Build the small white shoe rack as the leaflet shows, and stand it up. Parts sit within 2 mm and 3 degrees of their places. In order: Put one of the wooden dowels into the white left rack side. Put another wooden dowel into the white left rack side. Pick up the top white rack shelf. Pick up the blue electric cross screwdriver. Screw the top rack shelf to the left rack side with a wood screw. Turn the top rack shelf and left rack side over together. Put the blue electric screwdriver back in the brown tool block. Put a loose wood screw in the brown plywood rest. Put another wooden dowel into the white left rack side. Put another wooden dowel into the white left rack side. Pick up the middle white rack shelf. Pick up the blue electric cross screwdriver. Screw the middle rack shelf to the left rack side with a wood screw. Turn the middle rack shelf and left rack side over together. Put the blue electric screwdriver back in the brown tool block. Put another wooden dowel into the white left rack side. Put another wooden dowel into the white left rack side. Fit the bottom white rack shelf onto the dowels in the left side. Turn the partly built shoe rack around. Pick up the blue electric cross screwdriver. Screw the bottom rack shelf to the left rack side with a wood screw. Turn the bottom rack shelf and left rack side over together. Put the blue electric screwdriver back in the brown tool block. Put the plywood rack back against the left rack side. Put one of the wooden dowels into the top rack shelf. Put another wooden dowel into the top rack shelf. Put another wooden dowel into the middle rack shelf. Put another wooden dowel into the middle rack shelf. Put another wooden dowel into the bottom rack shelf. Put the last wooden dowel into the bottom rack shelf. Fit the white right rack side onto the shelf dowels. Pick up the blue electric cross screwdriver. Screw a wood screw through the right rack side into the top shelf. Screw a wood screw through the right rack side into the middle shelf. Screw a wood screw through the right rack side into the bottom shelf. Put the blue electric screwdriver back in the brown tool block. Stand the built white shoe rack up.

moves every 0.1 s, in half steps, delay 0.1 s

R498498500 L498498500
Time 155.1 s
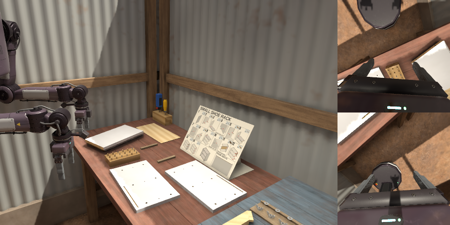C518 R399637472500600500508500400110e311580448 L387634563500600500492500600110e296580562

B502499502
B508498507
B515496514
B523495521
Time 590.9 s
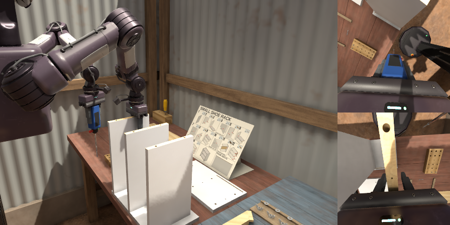C518 R464612513500600500441500581032e465503446 L415602519500600500449500414042e365508568

hold
R499498496
hold
hold
hold
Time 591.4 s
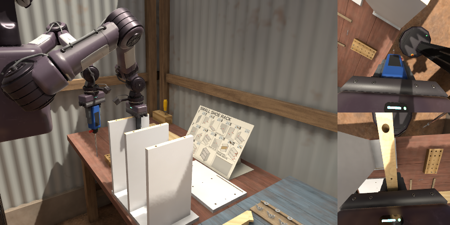C518 R464612513500600500441500581016e465503446 L415602519500600500449500414042e365508568

L479478507
L457462524
L436466547e398490510
R499496496 L424482565e378506511
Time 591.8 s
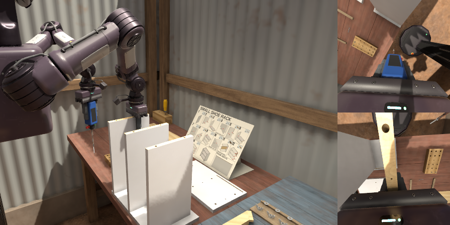C518 R464612513500600500441500581016e465502446 L409598523501600500449500414042e358507569

R501492492502500502500 L426490567e381534512
R504484487 L432496560e396550508
R511470480507500505500 L442496548
R519454475511500507500 L453496539e434532493
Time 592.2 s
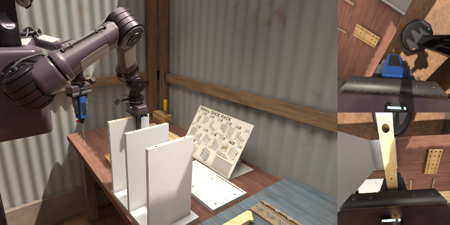C518 R464611512499600501441499580016e465502445 L394597538501600499449500414042e331513571

R517438477516500510500 L467496527e452514490
R508418487518500514500 L478496517e468502490
R486410518525500517500 L487496508e485500496
R463410552527502519500 Le498496500
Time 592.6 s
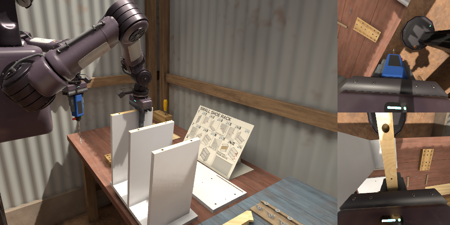C518 R468600507491599512441485579016e469498431 L388596544501600500449500414042e320518569

R445418572525502519500
R441426581523500517500
R439434581523498517500
R442440575522498515500
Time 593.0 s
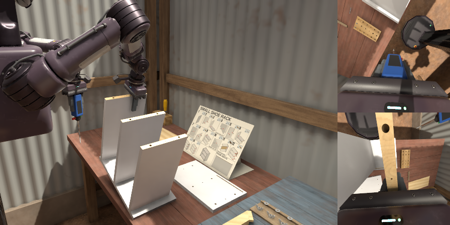C518 R457586523479594529445465576016e471498427 L387596545500600500449500414042e319518569

R447442566523500517500e503514520
R457442552525500519500e509518505 L497496494
R480448519527498520500e522526473
R508456483527498520500e532532439
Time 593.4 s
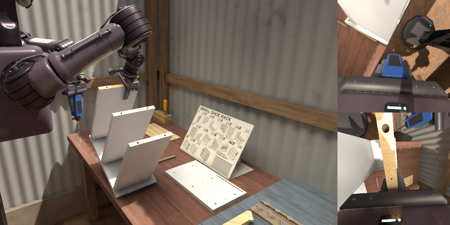C518 R446576538466582546452442566016e474504427 L387597545501600500449500414042e319519569

R535466447523500517500e532532413
R552474422520502515500e526536397
R557480415520502515500e517538393
R555484416520502515500e506538398
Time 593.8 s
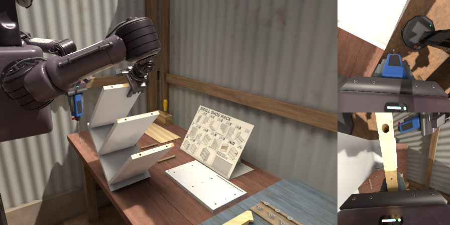C518 R456572524457568559460426555016e480512405 L388596544500600500449500414042e319519569

R553490418520500513500e497538406
R554494420520500513500
R554500420520500515500
R553504418520502515500
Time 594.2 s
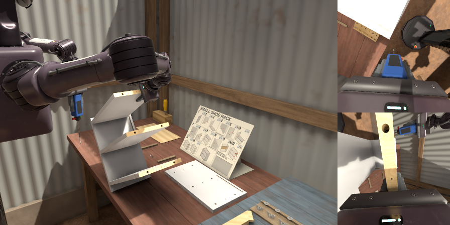C518 R468573507450553568469415542016e478522384 L387596545501600500449500414042e318519569

R553508418520502515500
R552512420520500515500
R552518422520500515500
R550522424520500515500
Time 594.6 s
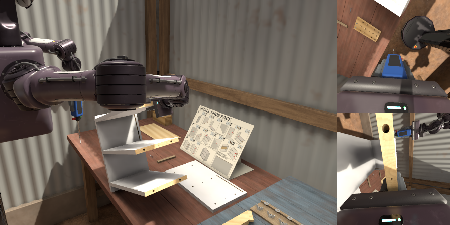C518 R481578491445536575479407529016e474531371 L388596544500600500449500414042e318519569

R548526427520500515500
R546530427520500515500
R545532429520502515500
R543536433520500515500
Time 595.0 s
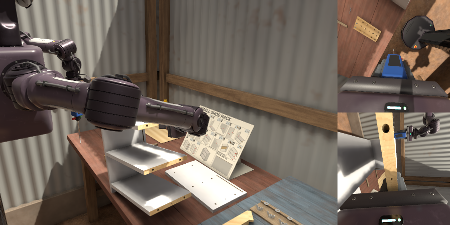C518 R492586475442517580490401514016e471539366 L388596544500600500449500414042e318519569

R538538440518500514500
R529538450516500512500
R519530463511500509500
R509518477507500505500
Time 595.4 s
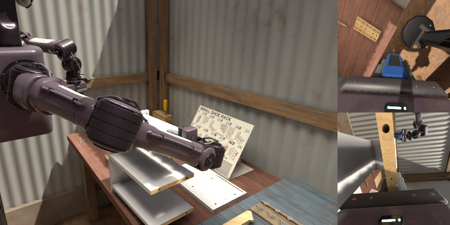C518 R500595464441503581498400503016e472548368 L388596544500600500449500414042e318519569

R499506490503500504500
R494498501
hold
hold
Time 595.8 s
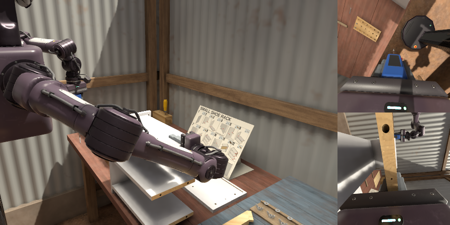C518 R501597462442500581500400500016e471553368 L388596544500600500449500414042e319519569

hold
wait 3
L494498501
hold
hold
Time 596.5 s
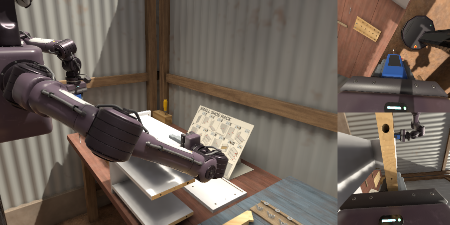C518 R501597462441500581500400500016e471553368 L388596544500600500449500414042e319519569

hold
L513470480487504494500
L535440461474508487500
L554414450464510485500
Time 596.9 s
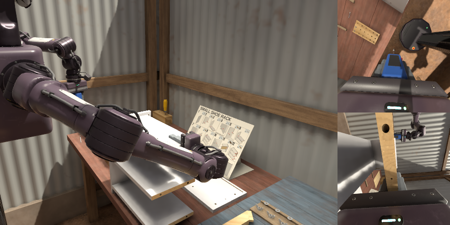C518 R501597462441500581500400500016e471553368 L391590540505599491447495416042e318519569

L563398447457510482500
L570388448455512478500
L570382454454512474500
L572378464455512470500
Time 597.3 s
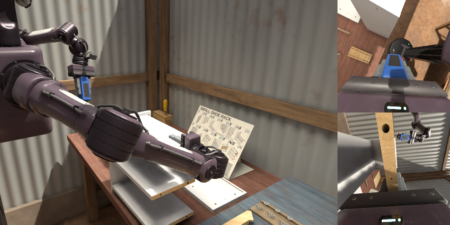C518 R501597462441500581500400500016e471553368 L407568529517589459437477425042e319516569

R494494501 L573376474455512464500
L575378486456512458500
L574382498457510451500e501518506
L569402517460508447500
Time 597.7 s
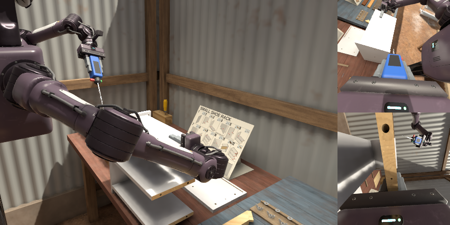C518 R501597462441500581500400500016e471553368 L422545525532568434426475438042e320517569

L560428536466506442500
L544466555473504437500
L525502567481504434500
L506542572489502435500
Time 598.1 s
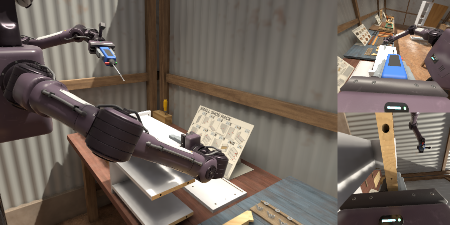C518 R501597462441500581500400500016e471553368 L435534535552528419416502446042e317528571

L492574572496500440500
L479594566501498447500
L469606557508498454500
L462614548511500460500
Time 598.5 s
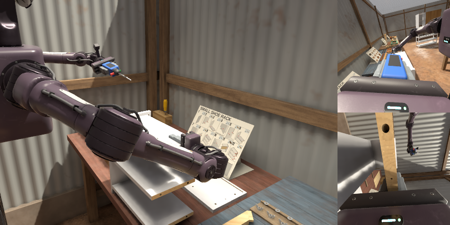C518 R501597462441500581500400500016e471553368 L433551548559508419422532446042e313535570

L457616542513500464500
L455616537516500468500
L454612531516500472500
L457602522515502476500
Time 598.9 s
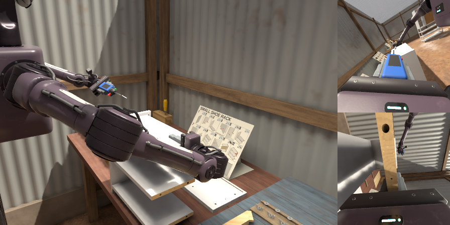C518 R501597462441500581500400500016e471553368 L425577557560500420434557451042e314539570

L460586518513502480500
L469566510510500484500
L480544501507500489500
L496522486
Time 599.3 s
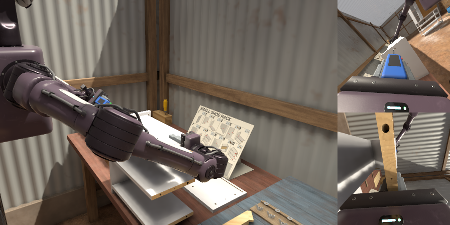C518 R501597462441500581500400500016e471553368 L418595561559499419442569457042e320545572

L511504476502500498500
L517496473
L513494476
L506496485
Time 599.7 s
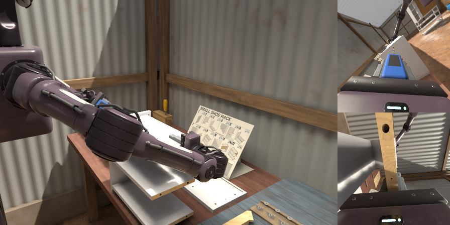C518 R501597462441500581500400500016e471553368 L420597557559500419443571458042e322545573

hold
hold
L494496499
hold
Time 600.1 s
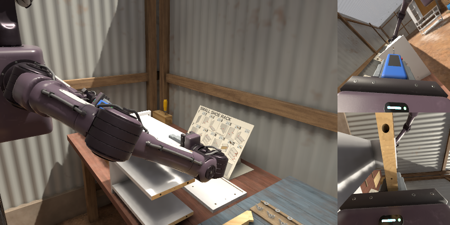C518 R501597462441500581500400500016e471553368 L421597556559500419443571458042e322544573

hold
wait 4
L499496496
L503494492
L505494489
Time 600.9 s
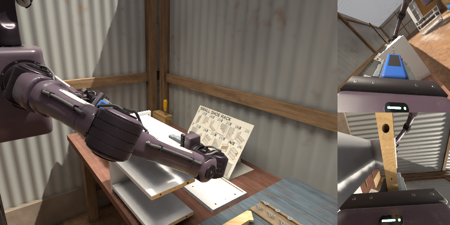C518 R501597462441500581500400500016e471553368 L422597555559500419443571458042e323544573

L505494489
L503494490502502500500
L503494492
L503496492
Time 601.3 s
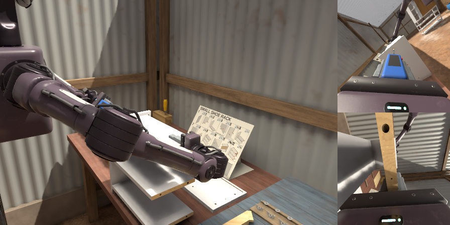C518 R501597462441500581500400500016e471553368 L423596553559501419443571459042e323544574

L503496492
L503494492
L503494492500500500500
L503494490
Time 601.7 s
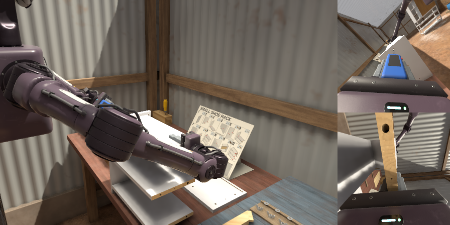C518 R501597462441500581500400500016e471553368 L425596552558501419443571459042e324543574

L503496490
L503496492500500500500
L503496492
L503496490
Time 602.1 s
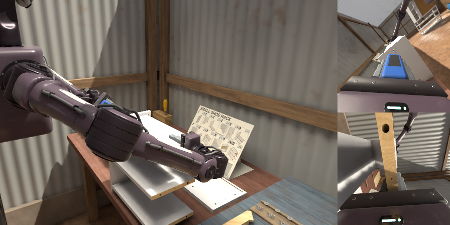C518 R501597462441500581500400500016e471553368 L427596550558501419442571459042e325543574

L503496490
L503496490
L503496490
L503498490
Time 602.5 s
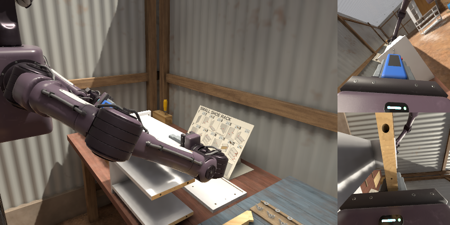C518 R501597462441500581500400500016e471553368 L428596547558501419442571459042e326543574

L503498490
L501498490
L501496490
L503496490
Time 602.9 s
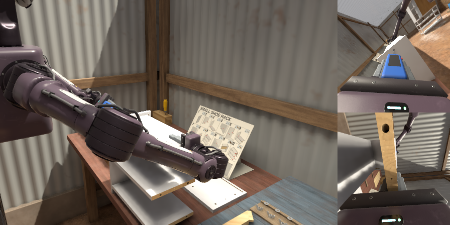C518 R501597462441500581500400500016e471553368 L430596546558501419442571459042e327543575

hold
R496494501500500500500 L494496499
hold
L496496499
